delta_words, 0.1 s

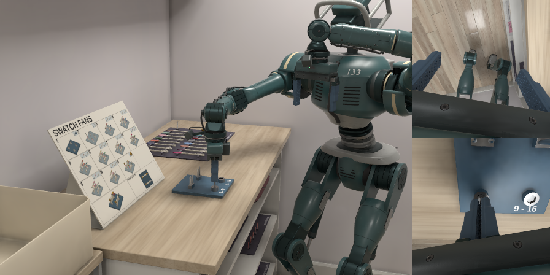R 28 542 1501, -1 100 0, 4 0 100, 3. L 313 292 1433, 0 100 0, -72 0 70, 110. Base. Camera 1399, 0 26 96, 100 0 0

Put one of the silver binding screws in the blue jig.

R right 0 open 19 L right 0 B500500500
